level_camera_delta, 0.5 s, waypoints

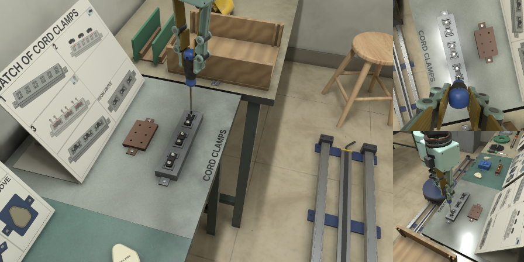R -11 513 746, 0 100 0, -79 0 61, 32. Camera 726, 0 71 70, 100 0 0

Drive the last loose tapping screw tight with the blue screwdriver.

R501507497501564500468
